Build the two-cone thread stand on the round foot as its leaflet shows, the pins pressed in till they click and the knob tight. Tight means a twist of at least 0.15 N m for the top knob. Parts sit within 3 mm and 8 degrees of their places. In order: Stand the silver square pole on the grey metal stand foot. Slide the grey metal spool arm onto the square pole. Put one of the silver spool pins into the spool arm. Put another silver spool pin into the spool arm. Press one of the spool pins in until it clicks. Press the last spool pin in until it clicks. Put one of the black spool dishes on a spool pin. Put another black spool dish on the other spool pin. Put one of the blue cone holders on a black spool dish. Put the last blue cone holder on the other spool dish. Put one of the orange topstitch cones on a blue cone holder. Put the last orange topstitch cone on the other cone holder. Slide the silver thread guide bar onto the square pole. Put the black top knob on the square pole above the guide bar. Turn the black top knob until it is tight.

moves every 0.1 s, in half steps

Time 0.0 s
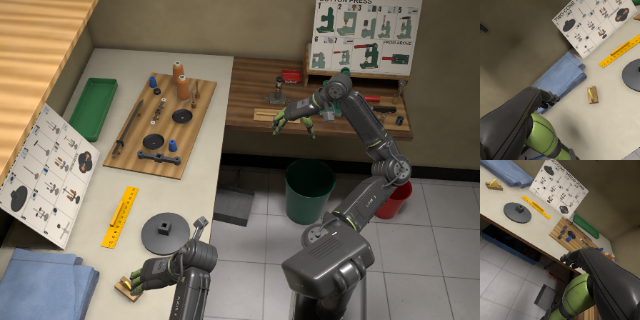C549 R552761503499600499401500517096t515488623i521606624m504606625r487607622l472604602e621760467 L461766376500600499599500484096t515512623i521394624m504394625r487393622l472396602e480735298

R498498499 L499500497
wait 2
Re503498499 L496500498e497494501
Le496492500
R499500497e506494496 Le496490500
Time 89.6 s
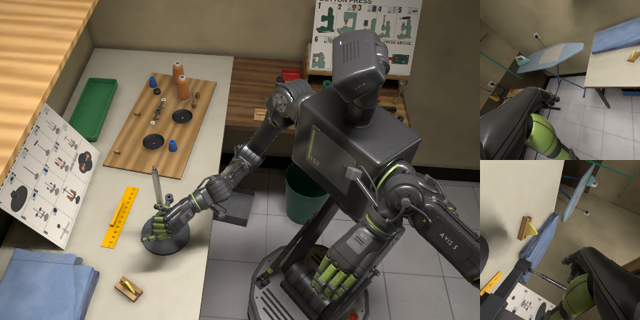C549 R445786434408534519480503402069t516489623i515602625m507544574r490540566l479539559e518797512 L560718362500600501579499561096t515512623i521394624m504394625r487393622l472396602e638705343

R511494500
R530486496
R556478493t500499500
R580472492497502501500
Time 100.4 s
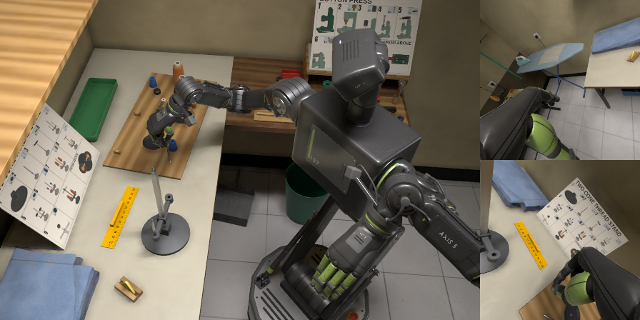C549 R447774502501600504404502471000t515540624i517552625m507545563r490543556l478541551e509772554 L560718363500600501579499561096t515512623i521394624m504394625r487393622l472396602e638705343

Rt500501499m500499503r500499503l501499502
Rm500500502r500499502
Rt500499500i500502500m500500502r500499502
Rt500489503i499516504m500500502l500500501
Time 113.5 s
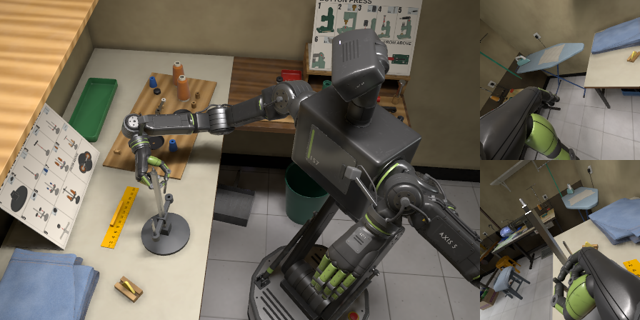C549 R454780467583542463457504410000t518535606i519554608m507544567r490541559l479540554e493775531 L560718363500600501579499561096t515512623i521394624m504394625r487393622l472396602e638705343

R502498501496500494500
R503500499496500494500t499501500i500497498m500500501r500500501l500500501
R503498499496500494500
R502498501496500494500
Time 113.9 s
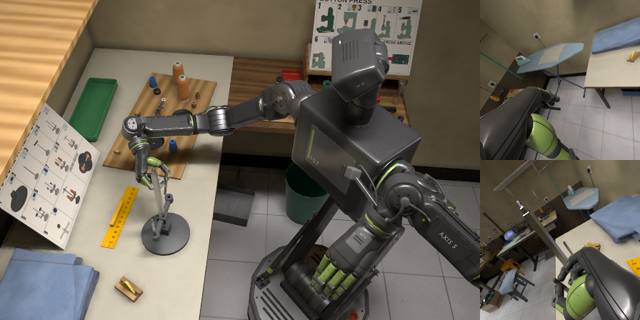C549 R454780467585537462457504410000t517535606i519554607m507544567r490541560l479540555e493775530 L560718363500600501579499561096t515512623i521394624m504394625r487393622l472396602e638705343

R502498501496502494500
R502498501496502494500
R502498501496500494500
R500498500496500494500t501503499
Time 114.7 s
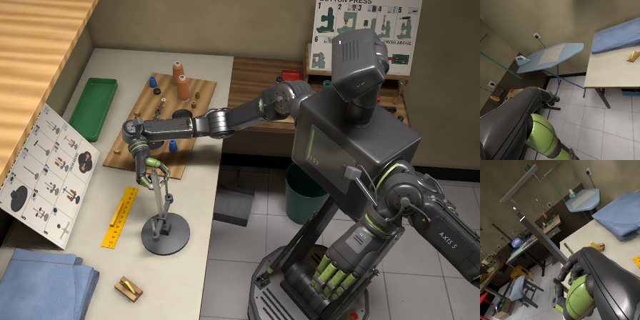C549 R454779467587527459457503410000t517535607i519554607m507544568r490541560l479540555e493776528 L560718363500600501579499561096t515512623i521394624m504394625r487393622l472396602e638705343

R502500501496500494500
R502498501496500494500
hold
R503498499
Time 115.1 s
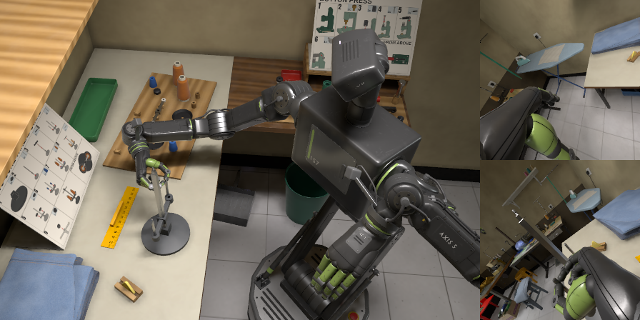C549 R454779467588522459457503410000t517535607i519554607m507544568r490541560l479540555e493777528 L560718363500600501579499561096t515512623i521394624m504394625r487393622l472396602e638705343

hold
hold
hold
R504500500
R505502498
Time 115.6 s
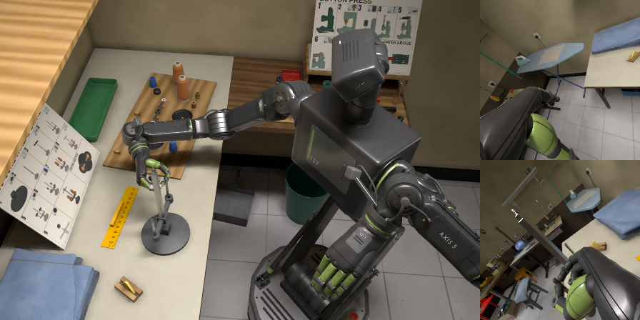C549 R454780467588522459457503410000t517535607i519554607m507544568r490541560l479540555e493777527 L560718363500600501579499561096t515512623i521394624m504394625r487393622l472396602e638705343

R506502496i500498499
R504502495
R503504497
R503504499
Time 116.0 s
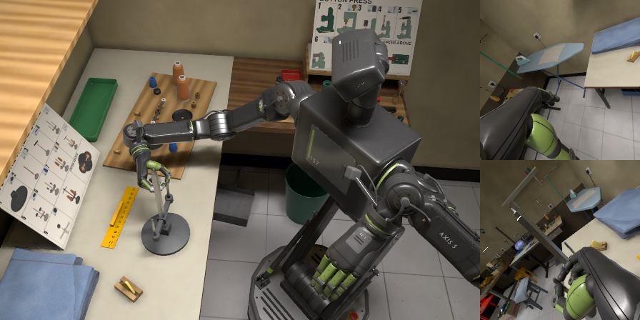C549 R454781466588522459457503410000t517535607i519554607m507544568r490541560l479540555e494778527 L560718363500600501579499561096t515512623i521394624m504394625r487393622l472396602e638705343

R504504502
R502504501
R501506503
R501506503
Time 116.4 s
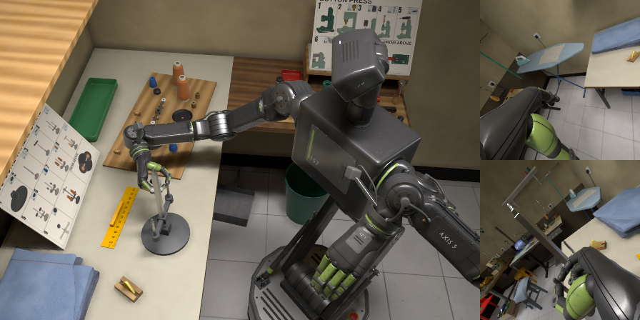C549 R454782466588522459457503410000t517535607i519554607m507544568r490541560l479540555e494778527 L560718363500600501579499561096t515512623i521394624m504394625r487393622l472396602e638705343

R501504503
R499504502
hold
hold
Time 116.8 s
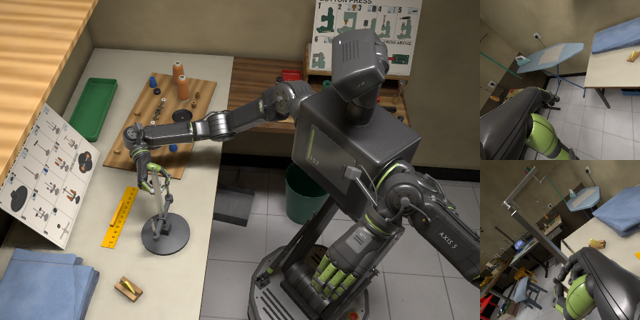C549 R454784466588522459457503410000t517535607i519554607m507544568r490541560l479540555e494778527 L560718363500600501579499561096t515512623i521394624m504394625r487393622l472396602e638705343

hold
Rt500502499i500499500
Rt501500500i500499500
Rt500498500i500502500
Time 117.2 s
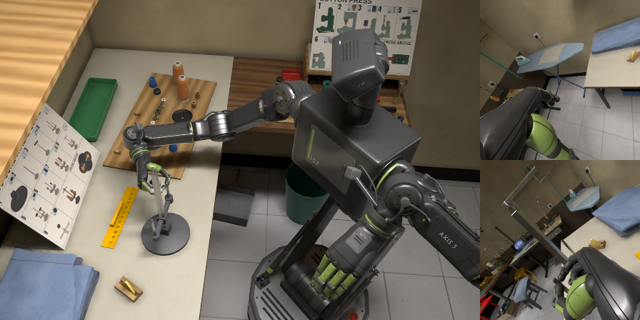C549 R454784466588522459457503410000t517535607i519554608m507544568r490541560l479540555e494778527 L560718363500600501579499561096t515512623i521394624m504394625r487393622l472396602e638705343

Rt500495501i499504500
Rt500491500i499511500m500500502r500500501l500500501
Rt500494501r500499503l500500502
Rt500498499m500501503
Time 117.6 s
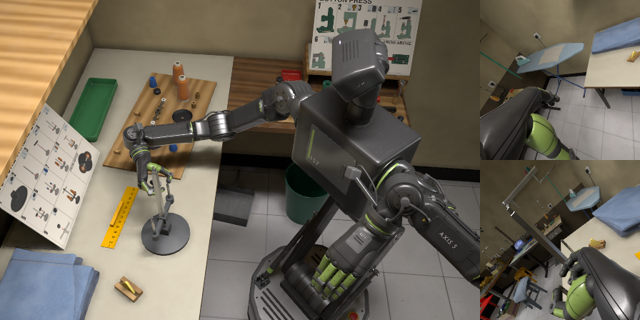C549 R454784466588522459457503410012t517527607i518564608m507544570r490541563l478540556e494778527 L560718363500600501579499561096t515512623i521394624m504394625r487393622l472396602e638705343

Rm500500504r500499503l500500502
Rm500500504
Rr500500502l500500501
Rl500500501
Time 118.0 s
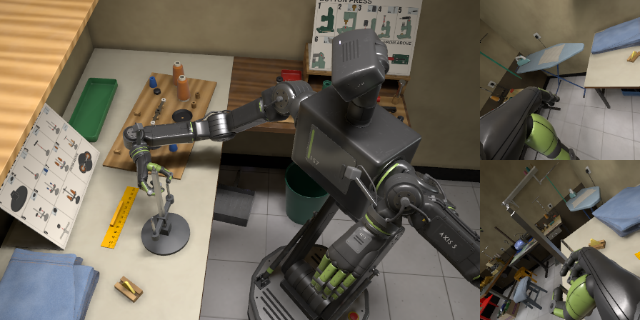C549 R454784466588522459457503410011t517528606i518565608m507544574r490540565l478540558e494778527 L560718363500600501579499561096t515512623i521394624m504394625r487393622l472396602e638705343

Rl501499502
hold
R490494507
R470490517
R453482527501500503500
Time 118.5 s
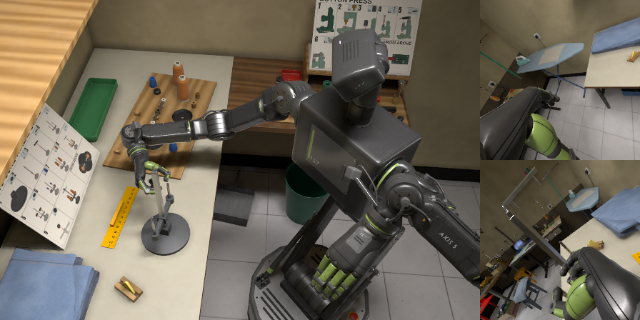C549 R451783468588522459457503410011t517528606i518565608m507544574r490540566l479539560e491775526 L560718363500600501579499561096t515512623i521394624m504394625r487393622l472396602e638705343

R440474534503502508500
R457472531507504519500
R495472520509506528500
R526474510511508534500
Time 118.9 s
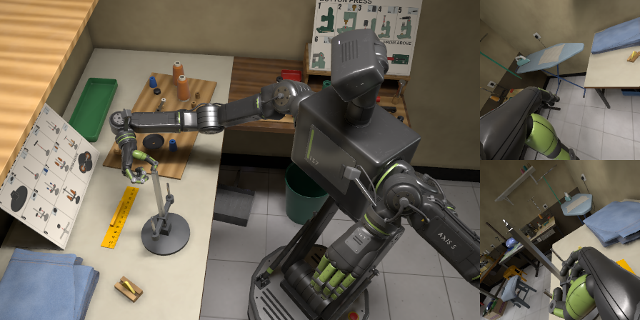C549 R442778474584535458454502411011t517528606i518565608m507544574r490540566l479539560e486769527 L559718363500600501579499561096t515512623i521394624m504394625r487393622l472396602e638705343

R534474507512508536500
R535474505512508536500
R531476503513508534500
R530478502513506534500
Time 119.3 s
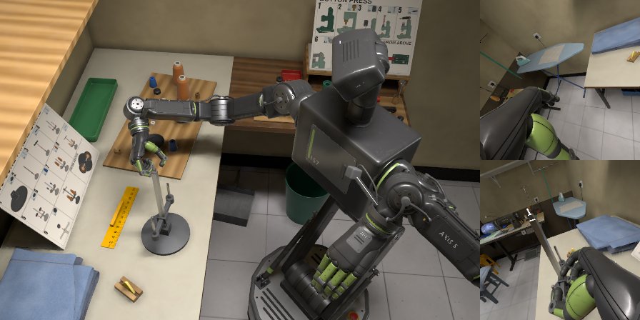C549 R449774475568560458449497414011t517528606i518565608m507544574r490540566l479539560e494771539 L560718363500600501579499561096t515512623i521394624m504394625r487393622l472396602e638705343

R528478502511506534500
R524480500511508534500
R522482499513508534500
R520484496512508536500
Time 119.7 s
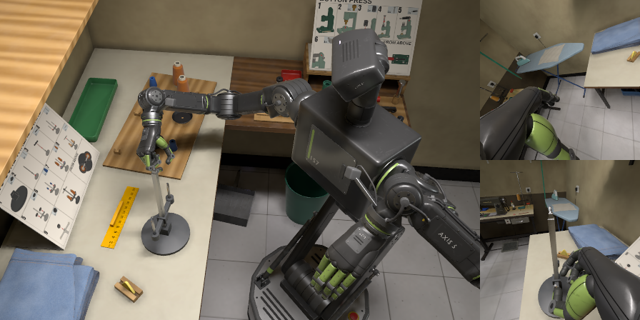C549 R453772475550577460446491416011t517528606i518565608m507544574r490540566l479539560e500771547 L560718363500600501579499561096t515512623i521394624m504394625r487393622l472396602e638705343

R514486493510506535500
R508490493511506534500
R504492491513508534500
R503494488513508534500
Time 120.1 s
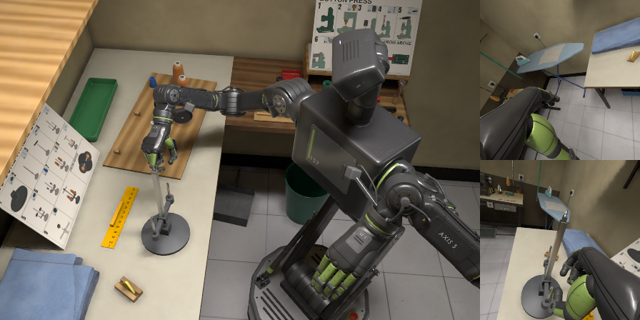C549 R454770473522592467445483418011t517528606i518565608m507544574r490540566l479539560e504772550 L560718363500600501579499561096t515512623i521394624m504394625r487393622l472396602e638705343

R501496487513506534500
R499498487511506534500
R499498488510506531500
R500498491510506526500
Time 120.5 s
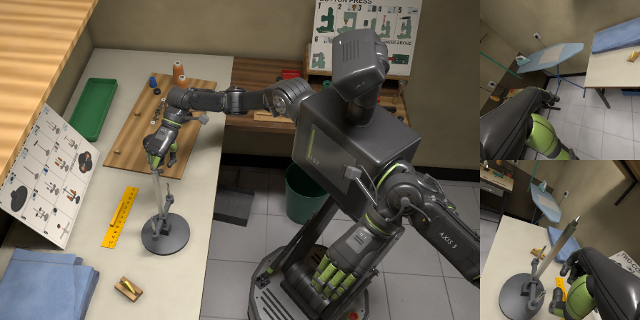C549 R453770471499596473446477419011t517528606i518565608m507544574r490540566l479539560e506772551 L560718363500600501579499561096t515512623i521394624m504394625r487393622l472396602e638705343

R501498494508504521500
R502498496503502512500
hold
hold
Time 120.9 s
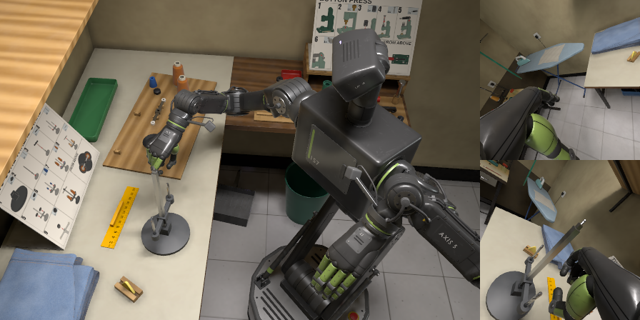C549 R452770469486596478447474419011t517528606i518565608m507544574r490540566l479539560e506772551 L560718363500600501579499561096t515512623i521394624m504394625r487393622l472396602e638705343

hold
Rt504502501i499504502m500500501
Rt525514502i498520509m499499515r500499505l500500501
Rt542532495i501546508m497528546r498509535l499500514
Rt542548482i504561494m497581543r493551554l493521540
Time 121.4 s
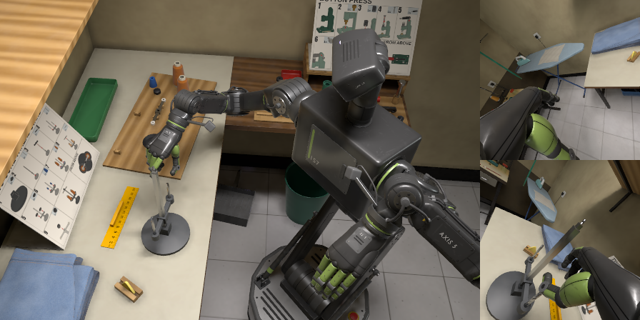C549 R452770470486596477447474419015t553549607i517601618m504557611r489542591l479538570e506772551 L560718363500600501579499561096t515512623i521394624m504394625r487393622l472396602e638705343

Rt521554470i510554480m499601512r493595530l481564536
Rt495547469i509530481m501573484r495587498l481576511
Rt487528481l487554488
Rt493510492i501499501m500506495l497517491
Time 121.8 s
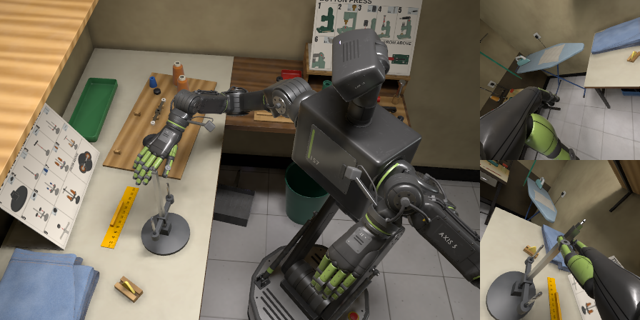C549 R452770469486596477447474419027t559603574i526642598m504647608r483637605l459615592e506772551 L560718363500600501579499561096t515512623i521394624m504394625r487393622l472396602e638705343

Rt498494505i494478519m499479513r500494504l499504497
Rt495478513i490445530m499431515r502457516l502480511
Rt484465514i493420522m501405481r505415497l511444508
Rt472457503i497432507m503427454r506418460l518428478
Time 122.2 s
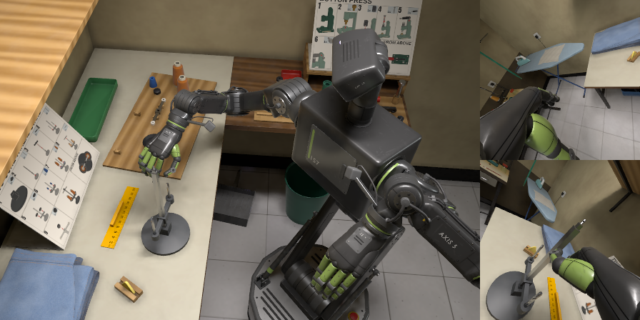C549 R452770470486596477447474419000t546576588i517574629m505558608r486567613l466572604e506772551 L560718363500600501579499561096t515512623i521394624m504394625r487393622l472396602e638705343

Rt473464495i501462497m502469456r505453451l513450457
Ri500490498m501494480r502488470l509483463
Rt491490498i500498500m500499493
R501498498t497497499r500500494l501500496
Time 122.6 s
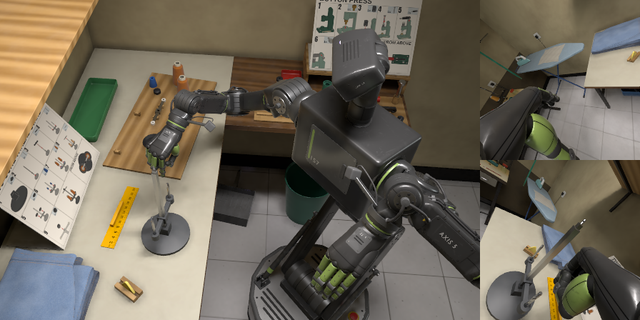C549 R452770469486596477447474419000t524546582i517552626m506543575r490540571l477539561e506772551 L560718363500600501579499561096t515512623i521394624m504394625r487393622l472396602e638705343

R504502500t497497498i500495499
R509508504
R513512506
R514514504
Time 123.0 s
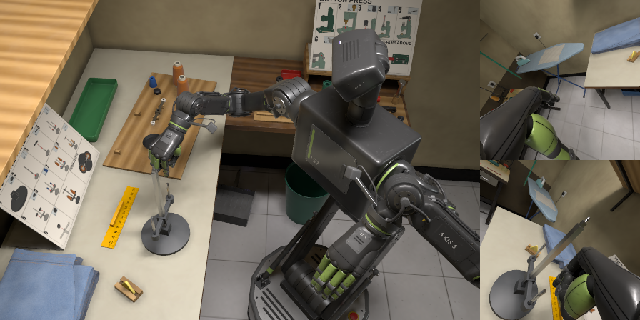C549 R454772470486596477447474419000t521544580i517547624m506543574r490540566l478539560e509774552 L560718363500600501579499561096t515512623i521394624m504394625r487393622l472396602e638705343

R514514504502502501500
R514514504
R512514503500500500500
R508512501
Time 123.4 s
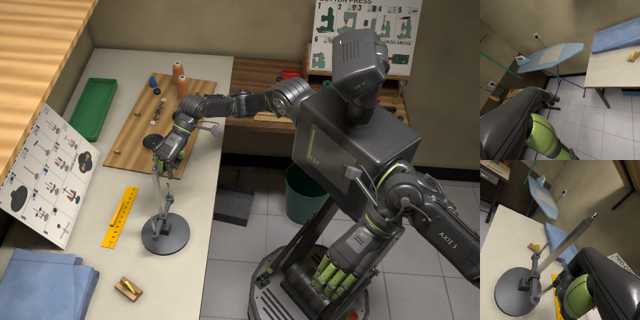C549 R456776471486596478447474420000t521544580i517546624m506543574r490540566l478539560e512776552 L560718363500600501579499561096t515512623i521394624m504394625r487393622l472396602e638705343

R505510502
R501508503
R499508502
R497506503
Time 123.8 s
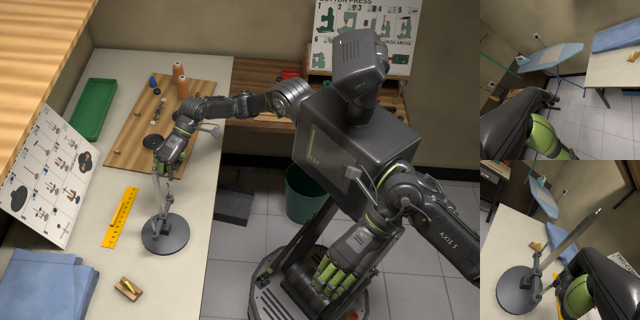C549 R456778471486596478447474420000t521544580i517546624m506543574r490540566l478539560e514777553 L560718363500600501579499561096t515512623i521394624m504394625r487393622l472396602e638705343

R494506504
R492508503
R495510502
R497512501
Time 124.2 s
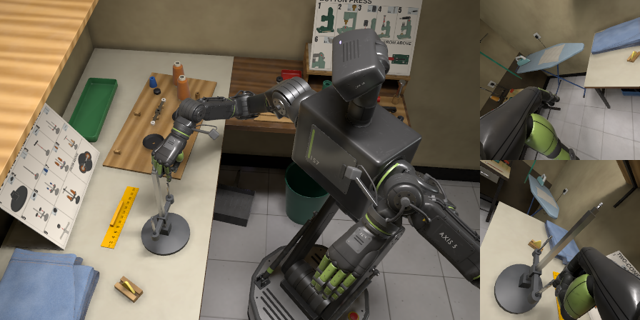C549 R455780471486596478447474420000t521544580i517546624m506543574r490540566l478539560e515777552 L560718363500600501579499561096t515512623i521394624m504394625r487393622l472396602e638705343

R500514500
R501514498
R501514498
R501514498
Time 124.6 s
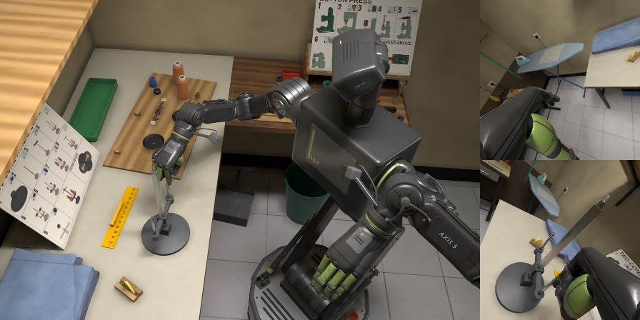C549 R454784471486596478447474420000t521544580i517546624m506543574r490540566l478539560e516779552 L560718363500600501579499561096t515512623i521394624m504394625r487393622l472396602e638705343

R501510498
R500504500
hold
hold
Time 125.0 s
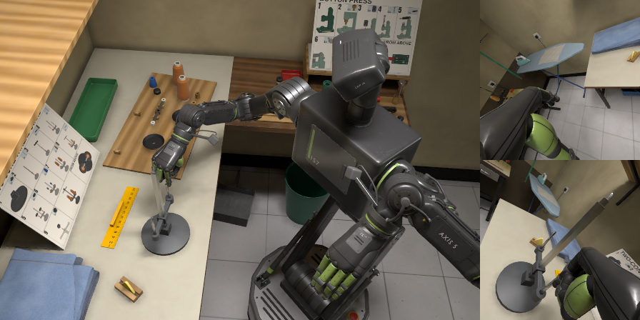C549 R454785471486596478447474420000t521544580i517546624m506543574r490540566l478539560e517779552 L560718363500600501579499561096t515512623i521394624m504394625r487393622l472396602e638705343

R503498499
R503496499502500501500
R501480498
R500458500
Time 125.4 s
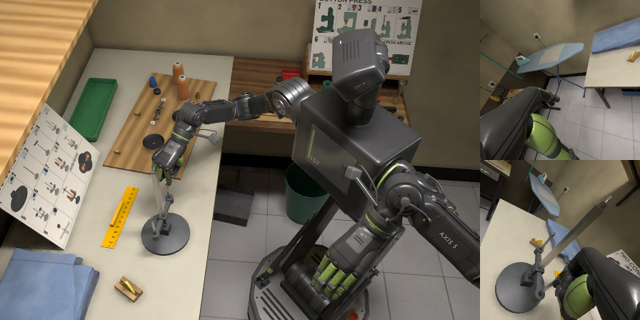C549 R454782470486597479447474419000t521544580i517546624m506543574r490540566l478539560e516778552 L560718363500600501579499561096t515512623i521394624m504394625r487393622l472396602e638705343

R500436500
R503428499
R510448492
R517480486
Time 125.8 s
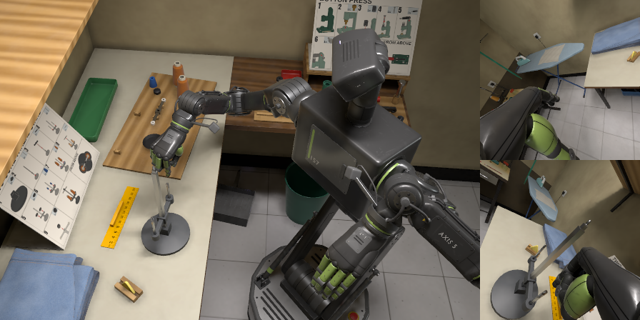C549 R456771469485597479447474419000t521544580i517546624m506543574r490540566l478539560e508773552 L560718363500600501579499561096t515512623i521394624m504394625r487393622l472396602e638705343

R512506497
R504518511
R501514512
hold
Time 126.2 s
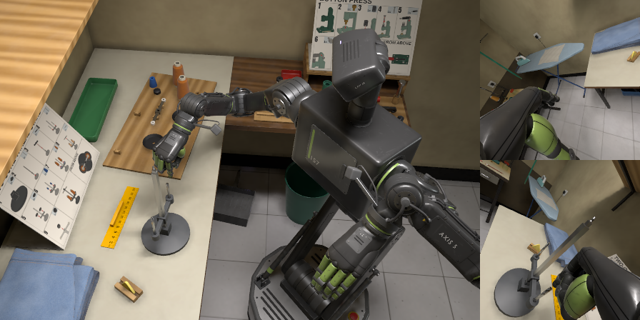C549 R457773470486597479447474419000t521544580i517546624m506543574r490540566l478539560e511774553 L560718363500600501579499561096t515512623i521394624m504394625r487393622l472396602e638705343

hold
R500498500
hold
hold
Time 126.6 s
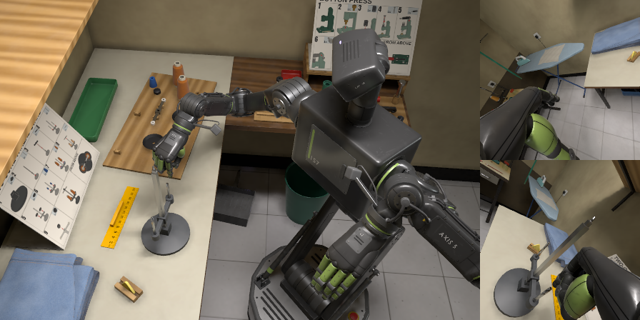C549 R456773470486597479447474419000t521544580i517546624m506543574r490540566l478539560e511774553 L560718363500600501579499561096t515512623i521394624m504394625r487393622l472396602e638705343

R496504500
R490510498
R490514498
R495512498
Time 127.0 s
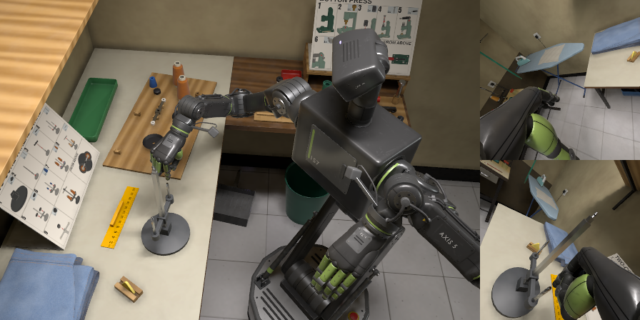C549 R454775470486597479447474419000t521544580i517546624m506543574r490540566l478539560e510775552 L560718363500600501579499561096t515512623i521394624m504394625r487393622l472396602e638705343

R498510499
R501508503
R504508506
R503506508
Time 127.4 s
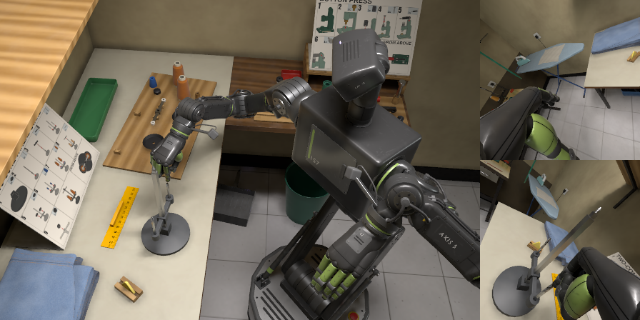C549 R454778470486597479447474419000t521544580i517546624m506543574r490540566l478539560e512776552 L560718363500600501579499561096t515512623i521394624m504394625r487393622l472396602e638705343

R504506511
R504508511
R502510505
R500514500
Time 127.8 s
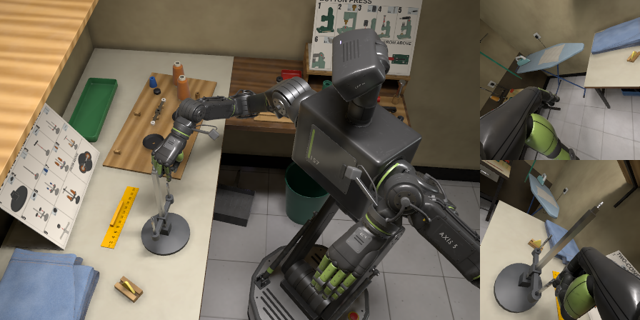C549 R454780472486597478447474419000t521544580i517546624m506543574r490540566l478539560e515777553 L560718363500600501579499561096t515512623i521394624m504394625r487393622l472396602e638705343

R499516497
R501514498
R501514498
R501514498
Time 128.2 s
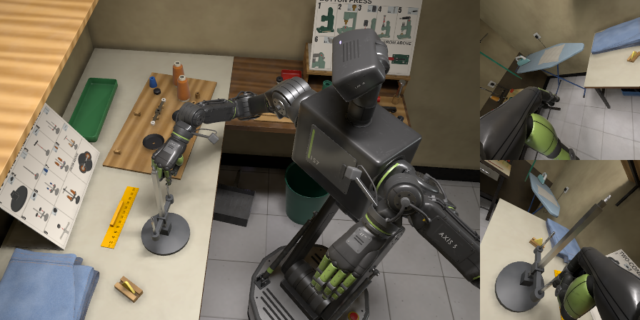C549 R454784471486597479447474419000t521544580i517546624m506543574r490540566l478539560e516778553 L560718363500600501579499561096t515512623i521394624m504394625r487393622l472396602e638705343

R501508498
R502502501502498501500
hold
R502498501500500500500
hold
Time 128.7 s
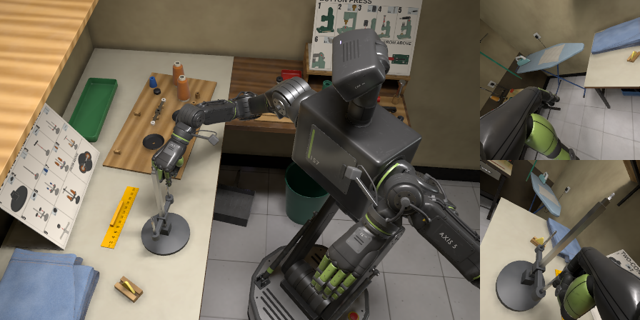C549 R454785471486597479447475419000t521544580i517546624m506543574r490540566l478539560e516778553 L560718363500600501579499561096t515512623i521394624m504394625r487393622l472396602e638705343

hold
hold
R502494501502498501500
R502476501
R502452501
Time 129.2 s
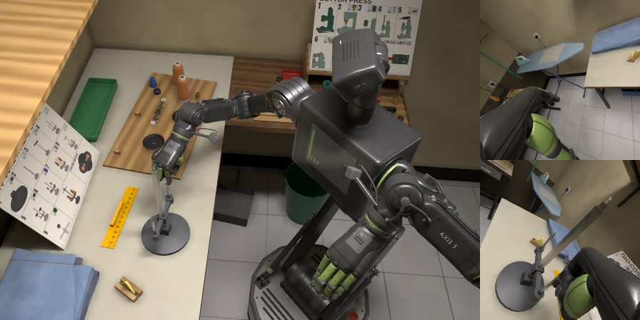C549 R454782471485597480448475418000t521544580i517546624m506543574r490540566l478539560e515777553 L560718363500600501579499561096t515512623i521394624m504394625r487393622l472396602e638705343

R501426498
R502418495
R503444493498500499500
R503484493
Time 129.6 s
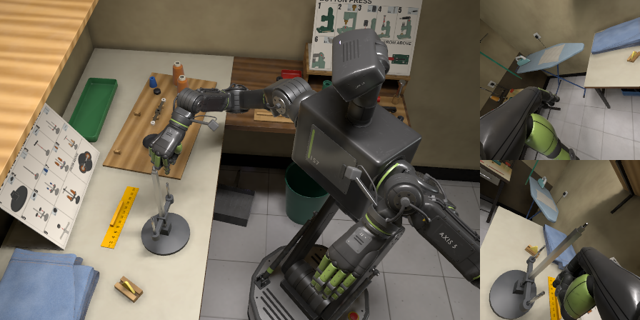C549 R455769470486597479448475418000t521544580i517546624m506543574r490540566l478539560e506771553 L560718363500600501579499561096t515512623i521394624m504394625r487393622l472396602e638705343

R501516498498500499500
R498530504e521524492
R498522504e516518494
hold
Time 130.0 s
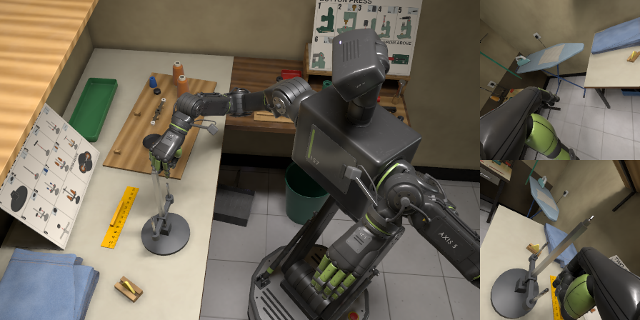C549 R454773470486597479448474419000t521544580i517546624m506543574r490540566l478539560e509774552 L560718363500600501579499561096t515512623i521394624m504394625r487393622l472396602e638705343

hold
hold
R506506501
R510512502
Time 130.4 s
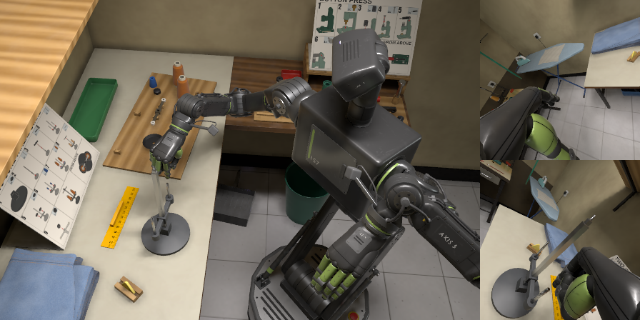C549 R454774470486597479448474419000t521544580i517546624m506543574r490540566l478539560e510774552 L560718363500600501579499561096t515512623i521394624m504394625r487393622l472396602e638705343

R512514503
R507512503
R504510502
R501510503
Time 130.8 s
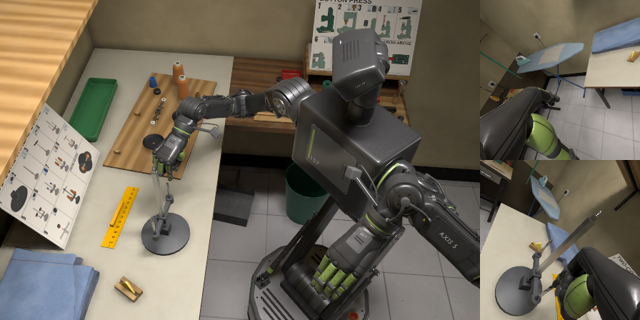C549 R456777470486597479448474419000t521544580i517546624m506543574r490540566l478539560e512776552 L560718363500600501579499561096t515512623i521394624m504394625r487393622l472396602e638705343

R498508504
R495504506
R497506507
R498508505
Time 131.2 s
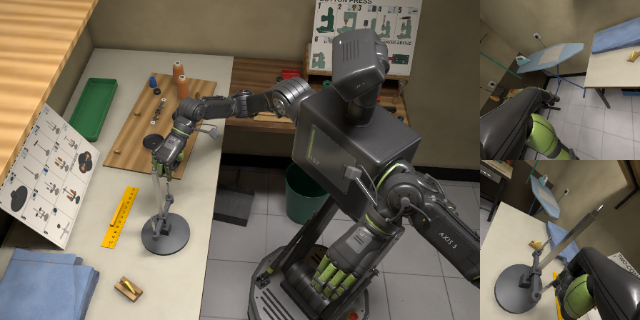C549 R455779471486597479448474419000t521544580i517546624m506543574r490540566l478539560e514776553 L560718363500600501579499561096t515512623i521394624m504394625r487393622l472396602e638705343

R499512502
R500514500
R500514500
R501514498
